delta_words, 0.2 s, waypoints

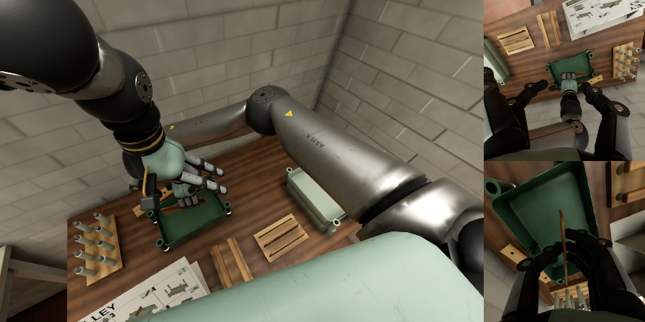R -194 663 322, 2 100 -8, 24 -9 -97, 0, tips 0 -9 145, 23 8 146, 0 8 146, -23 7 147. L -140 345 190, 0 100 0, -99 0 -16, 52, tips 0 36 145, 23 -103 129, 0 -34 146, -23 -101 131. Base. Camera 830, 0 79 62, 100 0 0

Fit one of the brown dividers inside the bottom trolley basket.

R down 28 tipaway 0 open 1t500512495i500493497m500494497r500493497 L right 0 tipaway 0 open 1t500500500i500500500r500498498 B500500500
